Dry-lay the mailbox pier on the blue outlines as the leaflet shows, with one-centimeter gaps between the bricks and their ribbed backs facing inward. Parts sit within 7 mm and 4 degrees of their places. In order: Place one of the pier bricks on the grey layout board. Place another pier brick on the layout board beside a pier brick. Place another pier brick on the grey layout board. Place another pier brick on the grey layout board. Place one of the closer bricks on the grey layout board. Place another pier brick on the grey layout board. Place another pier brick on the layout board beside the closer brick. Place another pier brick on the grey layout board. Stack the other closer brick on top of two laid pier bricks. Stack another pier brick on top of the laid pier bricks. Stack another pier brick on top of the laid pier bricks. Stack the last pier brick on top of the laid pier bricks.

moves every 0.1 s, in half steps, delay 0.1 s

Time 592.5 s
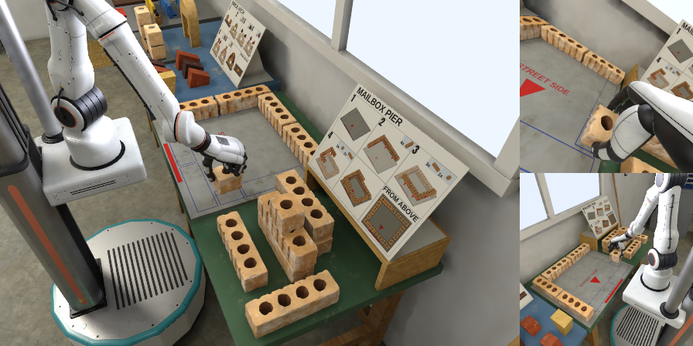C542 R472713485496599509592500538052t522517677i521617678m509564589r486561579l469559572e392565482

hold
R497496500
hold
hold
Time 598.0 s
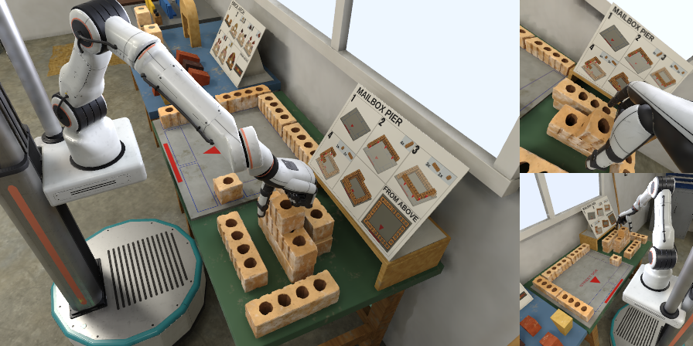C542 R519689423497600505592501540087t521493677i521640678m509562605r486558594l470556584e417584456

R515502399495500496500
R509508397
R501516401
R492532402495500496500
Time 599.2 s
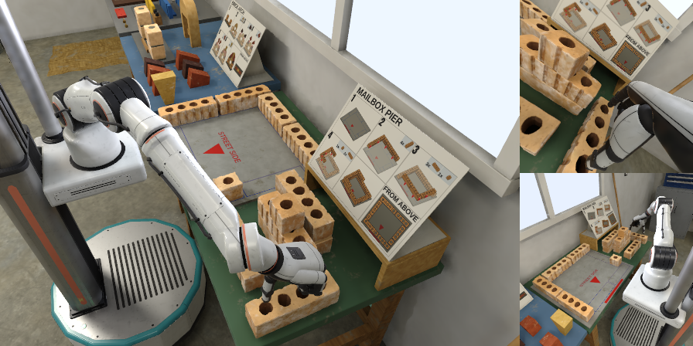C542 R519712380500600501591500540087t521493677i521640678m509562605r486558594l470556584e424613432

R499504502
R499500502
hold
hold
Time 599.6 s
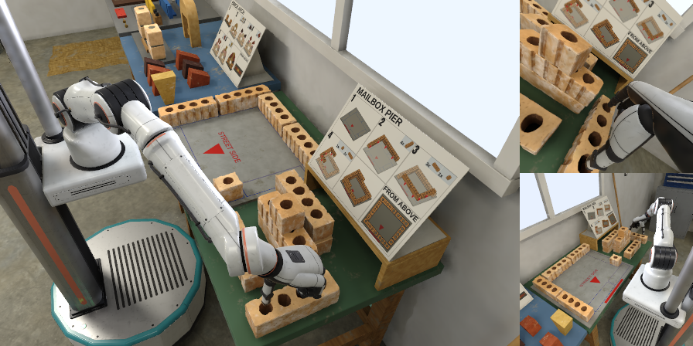C542 R519714380500600500591500540087t521493677i521640678m509562605r486558594l470556584e424614432

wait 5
R498496503
hold
hold
hold
R500516500t500503500i500497500
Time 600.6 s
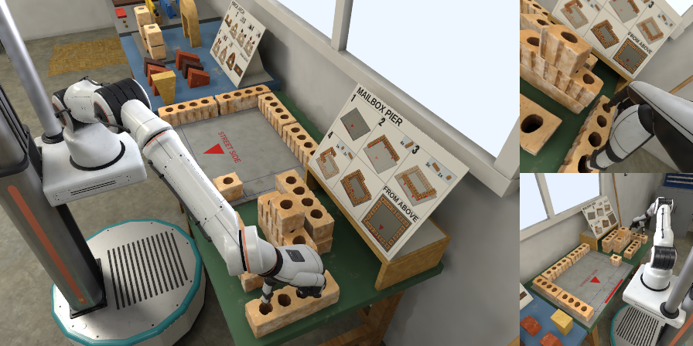C542 R519714380500600500591500540087t521493677i521640678m509562605r486558594l470556584e424613432

R500532500497500500500t500505500i500496500
R500536500i500496500
R499524502t500502500r500500499
R499516502t500508501i500492501m500500497r500500497l500500498
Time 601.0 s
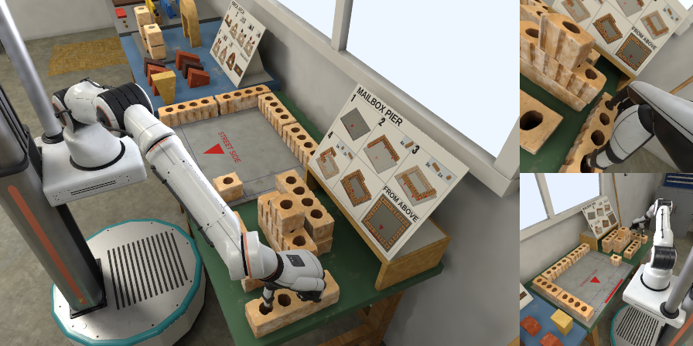C542 R519720380500600499591501540080t521497677i521636678m509562605r486558594l470556584e425616431

R499516502t500507501i500493501m500499495r500500496l500500496
R499518502t500508501r500500496
R497520500t500509501i500492501m500500495r500500496l501501496
R499514502t500510501m500500495r500500496l501501497
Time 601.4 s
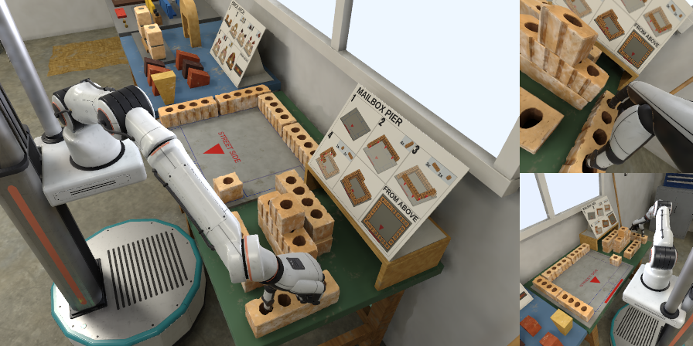C542 R519723380500600499591501540081t521496676i521636678m509561600r486557589l470556580e426618431

Rm500500496r500501496l501501497
R498504503t500509501m500500496r500501496l500501497
Rt500508501i500494501m500500496r500501496l500501497
Rt500510502i500492502m500501497r499501497
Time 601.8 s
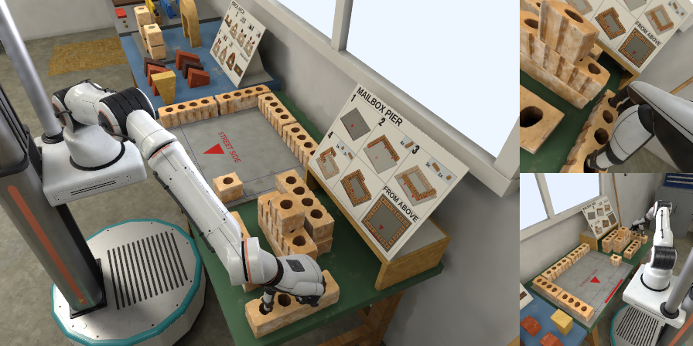C542 R519723380500600499592500540081t521496676i521636678m509561594r486558584l470558576e426618431

Rt500517502i501486502m500502500r499501499
Rt500518502i501484502l500500501
Rt500518502i501483502r500501501
Rt501520502i501483502
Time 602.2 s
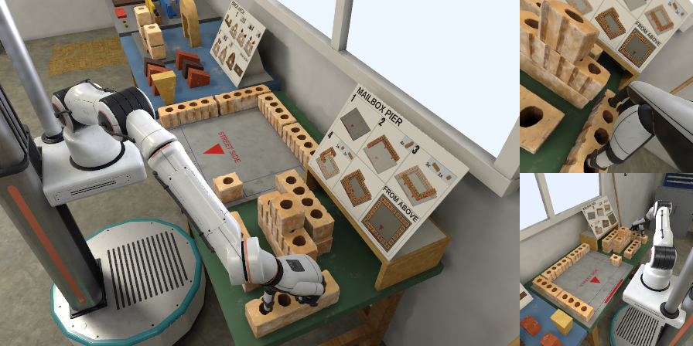C542 R519723380500600499592500540081t521496677i521635678m509563593r486559583l469558575e426618431

Rt501521502i501482502
Rt501522502i501480502r500500499
hold
Rt501524502i501478502m500500499l501500499
hold
Rt501526502i501476502m500500498r500501498l500501499
Rt501527501i501475501l500501499
Rt501528501i501474501m500501498
Rt501529501i501473502r500501498l501500499
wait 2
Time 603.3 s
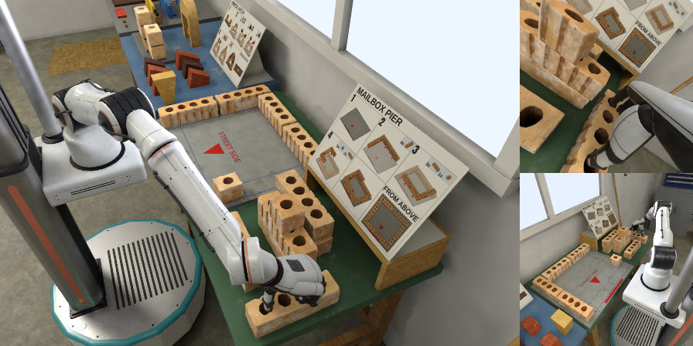C542 R519723380500600499592501540081t521497677i521635678m509564590r486561580l469559573e426618431

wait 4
Rt501529501i502472501m500500499r499501499l500500499
hold
hold
hold
R498498503
R498492503
R498486503
R499476502
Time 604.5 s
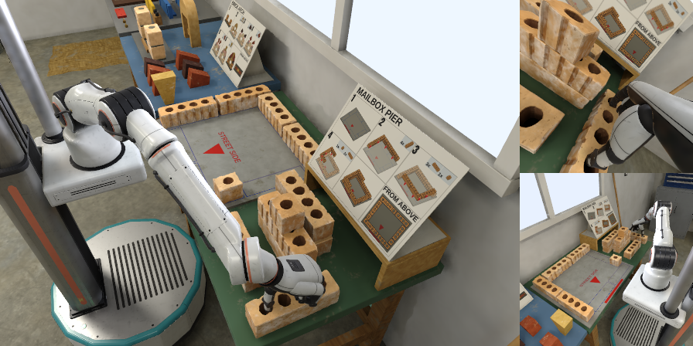C542 R519723380500600499592501540081t521497677i521635678m509564589r485561579l469559572e426617431

R499462502
R500446500
R501432498
R500426500
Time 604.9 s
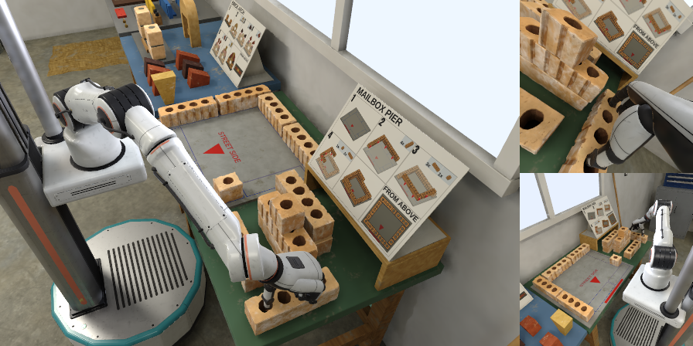C542 R519718380500600499591501540081t522497677i522635678m509564589r485561579l469559572e424614432

R499408502
R499402502
R501396506
R502396511502502501500
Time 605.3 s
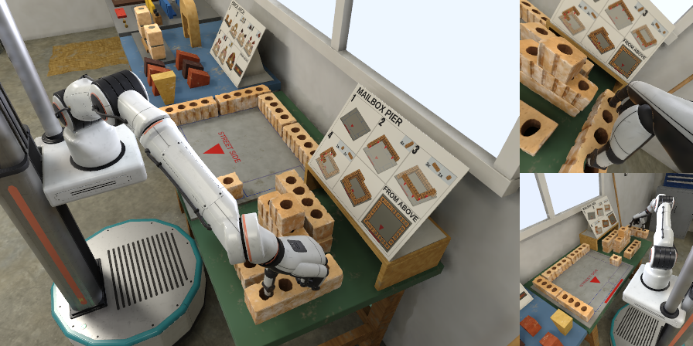C542 R519701380500600499592500540081t522497677i522635678m509564589r485561579l469559572e422606435

R505386521502504501500
R506382529500506500500
R510386547500510500500
R511396563500512500500
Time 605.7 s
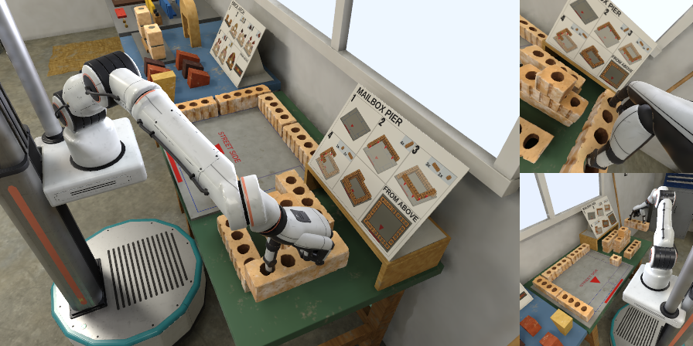C542 R521679385500600499593500537081t522497677i522635678m509564589r485561579l469559572e419595442

R514412579500514500500
R512430591502516501500
R510450602502520501500
R505464608500522500500
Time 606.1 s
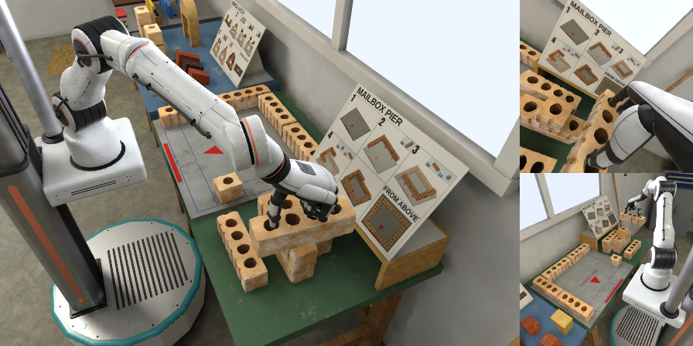C542 R524664403499600500597501525081t521497677i522635678m509564589r485561579l469559572e413581456

R498480610498520499500
R494490612500520500500
R490498612500520500500
R485500611500520500500
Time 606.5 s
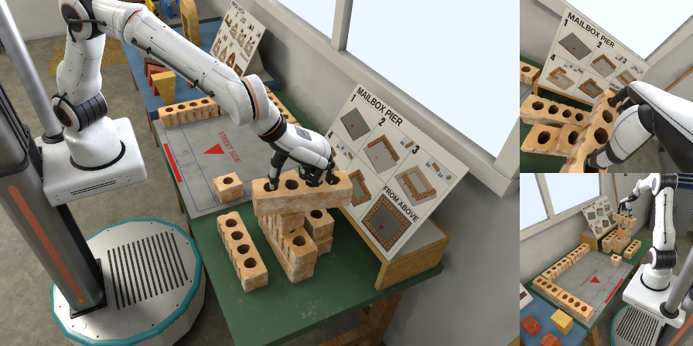C542 R525663427499600500600501508081t522497677i522635678m509564589r485561579l469559572e405571471

R480500605500520500500
R476500599500520500500
R475500591500518500500
R474498583500516500500
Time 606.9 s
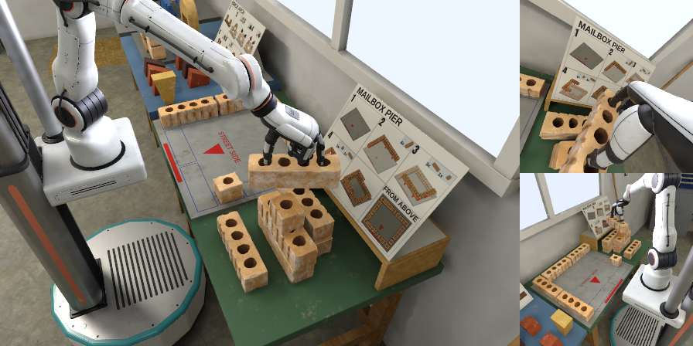C542 R521666450500600500600500492081t522497677i522635678m509564589r485561579l469559572e395566482

R473498577500514500500
R472498571500514500500
R473496564500514500500
R471496563502512501500
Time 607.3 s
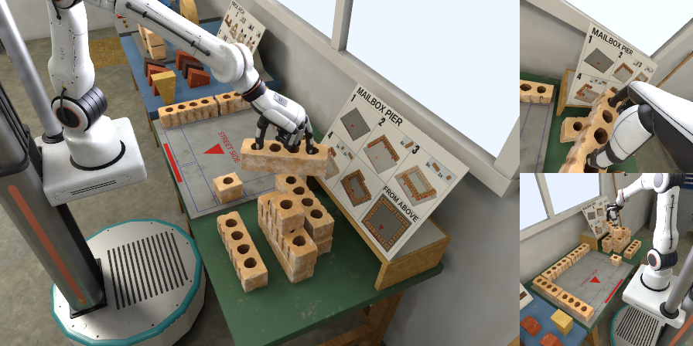C542 R515669466500600499598500481081t522497677i522635678m509564589r485561579l469559572e388563488

R471496560502512501500
R468498561502514501500
R467498562500514500500
R464500563500514500500
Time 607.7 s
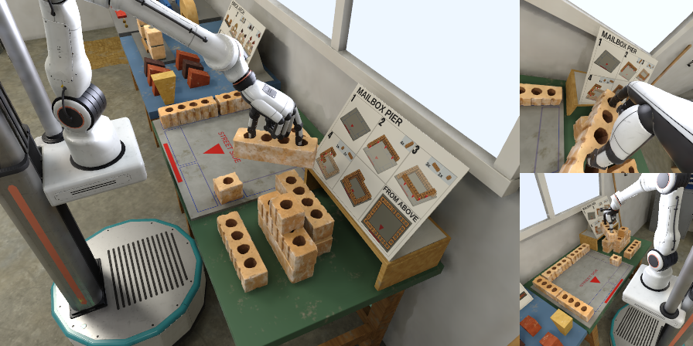C542 R509671480500600500596500471081t522497677i522635678m509564589r485561579l469559572e382562491

R457500568502514501500
R451502570502516501500
R444502576502520501500
R437504583500520503500
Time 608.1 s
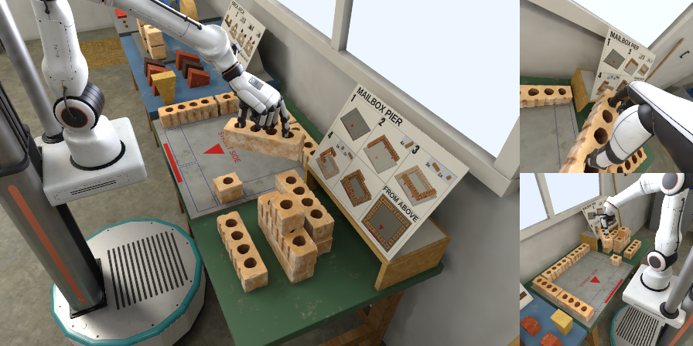C542 R500673495501600500592499460081t522497677i522635678m509564589r485561579l469559572e375561492

R430506585500520503500
R425506581500522503500
R421506576500522503500
R419508577502522504500
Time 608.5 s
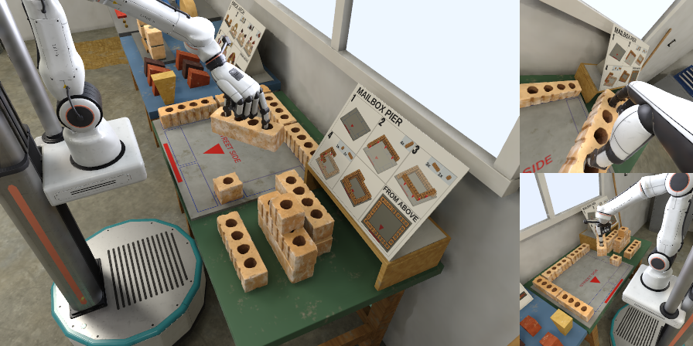C542 R485676513502600499583498445081t522497677i522635678m509564589r485561579l469559572e370561492

R417510573502522504500
R412510569502522504500
R410508565502522504500
R408508561502524507500
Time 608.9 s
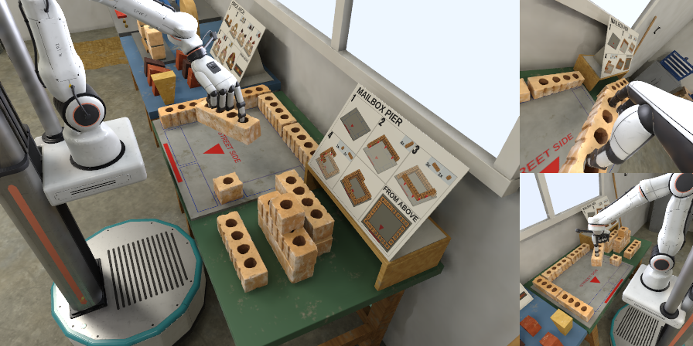C542 R467680530503600499573497432081t522497677i522635678m509564589r485561579l469559572e370561493

R405510559502524507500
R405512554501522506500
R405514552501522506500
R406516547502524507500
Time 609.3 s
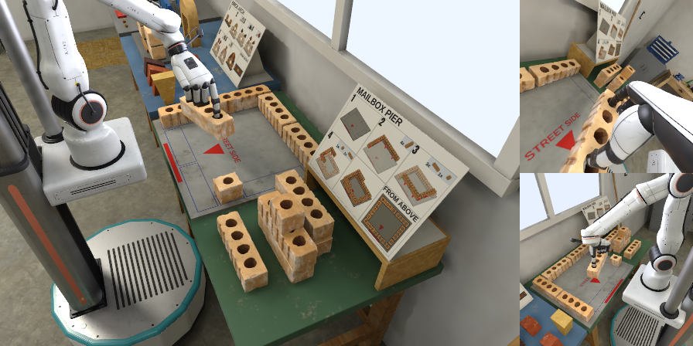C542 R447684543503600499560497420081t522497677i522635678m509564589r485561579l469559572e373561498

R414516539502522507500
R422516532501518506500
R432520525501516506500
R441522519501514506500
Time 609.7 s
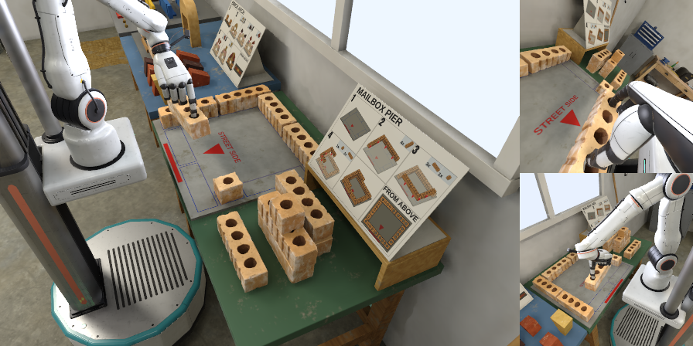C542 R429689552503600499547498412081t522497677i522635678m509564589r485561579l469559572e375562506

R452522514501512506500
R464522508501510506500
R476520502
R487514498502504504500
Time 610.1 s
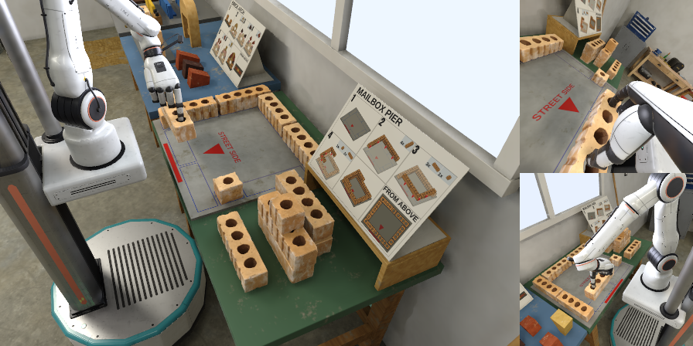C542 R420696556502600499540499408081t522497677i522635678m509564589r485561579l469559572e376564512

R494504495
R497496498
R497492498
hold
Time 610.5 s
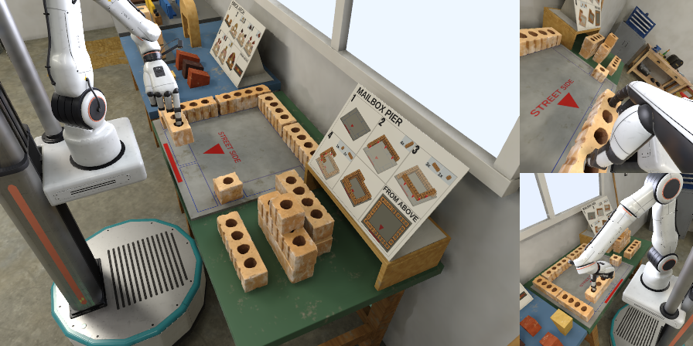C542 R419699556501600500539500408081t522497677i522635678m509564589r485561579l469559572e376564514

hold
hold
hold
hold
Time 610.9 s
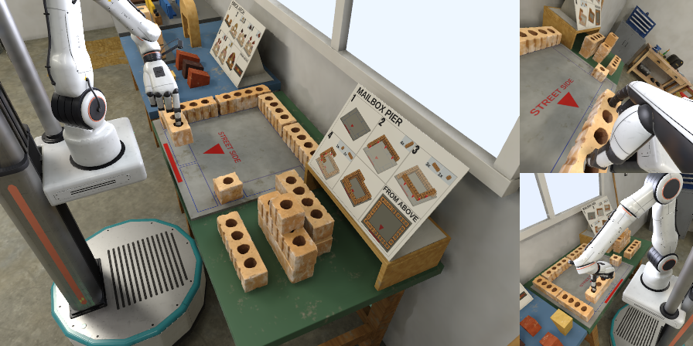C542 R419699556501600500539500408081t522497677i522635678m509564589r485561579l469559572e376564513

R502490494
hold
hold
hold
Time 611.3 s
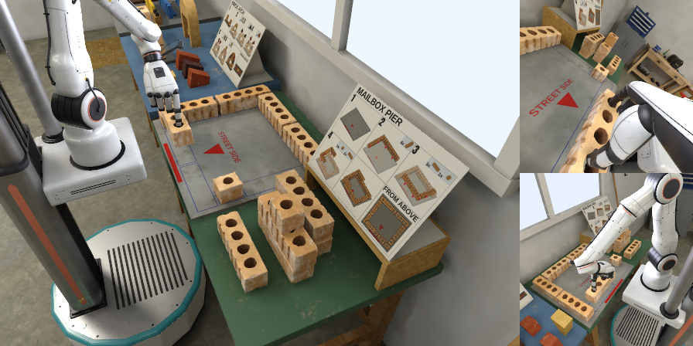C542 R419699556500600500539500408081t522497677i522635678m509564589r485561579l469559572e376564513

R500502497
R500516497
R500532497
R500538497
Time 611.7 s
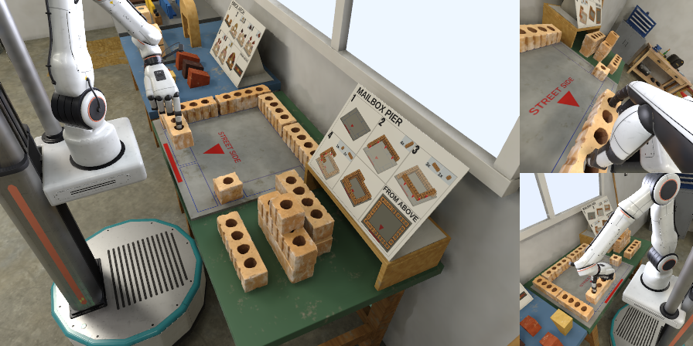C542 R419705556501600500539500408081t522497677i522635678m509564589r485561579l469559572e378566518

R500542497
R500544497
R500538497
R500530497
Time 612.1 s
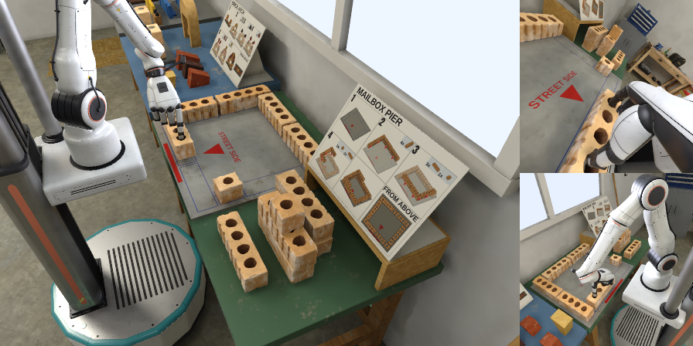C542 R419717556501600500539499408081t522497677i522635678m509564589r485561579l469559572e381569527

R500518497
R500506497
R500498497
R500500497
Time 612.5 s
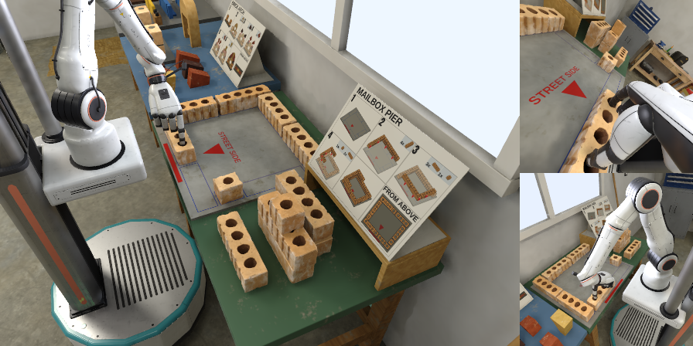C542 R419721556500600501539501408081t522497677i522635678m509564589r485561579l469559572e382571529

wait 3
R500506497t500515502i500486502
R500504497t499500500i500500501
Rt500499500i500501500
R498502496t500499500i500501500
Rt500499500i500501500
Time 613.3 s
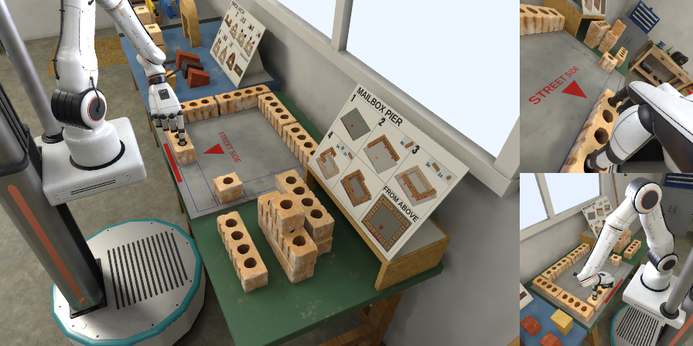C542 R419721556501600500539500408085t522495676i522638678m509564589r485561579l469559572e382571530

Rt500498500i500502500
R501496498t500498500i500502500
R500478500
R504460498m500498507r500497504l501498505
R524450488499500502500m500499508r500498505
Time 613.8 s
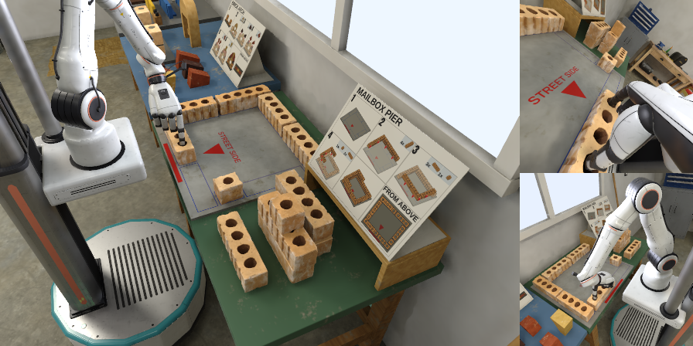C542 R419718556501600500539500408089t522492676i522640678m509564590r485561580l469559572e381569526

R551450478498500503500m500500509r500497509l501498508
R578458468498500506500m500500508r500499506
R594470457496500505500m500499507r500500505l500500504
R600476452496500505500i499500500r500500503l500500502
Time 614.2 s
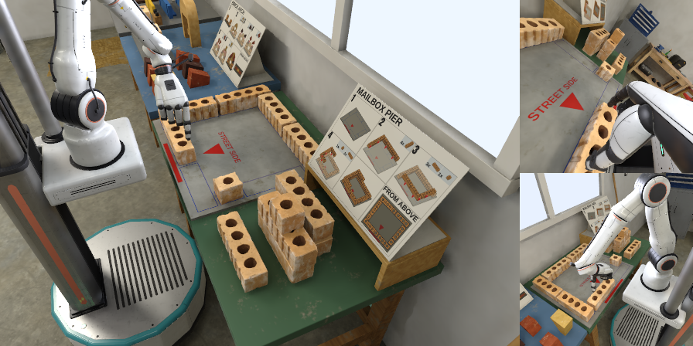C542 R431709550497600499539501408088t522492676i522640678m509562602r486558589l469556581e384567518

R600478449498500503500m500500502r500500503l501500502
R596480447496500502500l501500502
R595482441496500502500r500499502l501499502
R595482441496500502500
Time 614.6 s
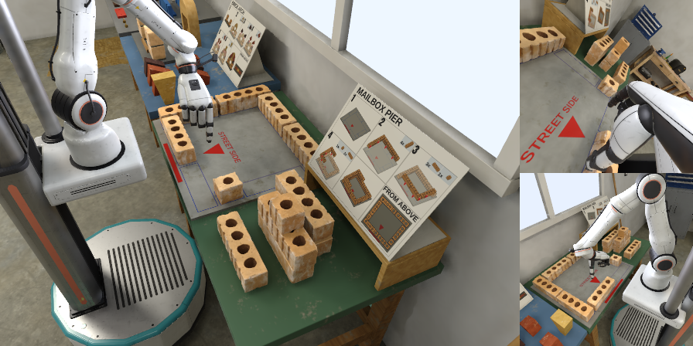C542 R452704539492600498539501408088t522492676i521640678m509562605r486558592l470556584e391567514

R592482439496500502500
R590482435494500501500
R587484432494500501500
R585484431496500502500
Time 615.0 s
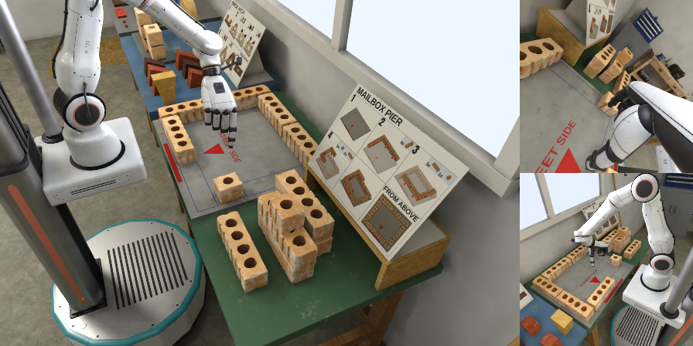C542 R472700525488599496539501408088t522492676i521640678m509562605r486557594l470555585e399569511

R586484427496500502500
R585484426496498502500
R580486425496498502500
R578484421496500502500
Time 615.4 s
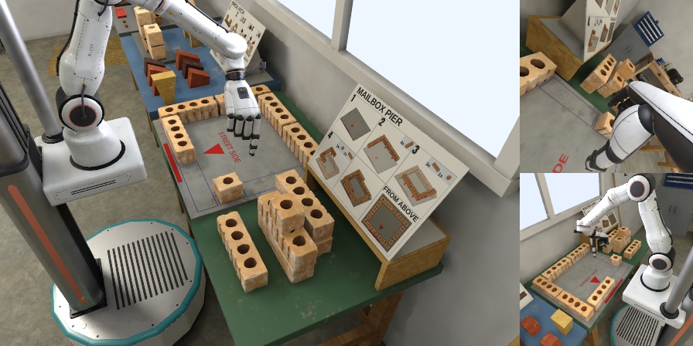C542 R491697510484599494540501408088t522492676i521640678m509562605r486557594l470555585e408572508

R575484419496500502500
R574484416
R570486415497500500500
R568486414496498502500
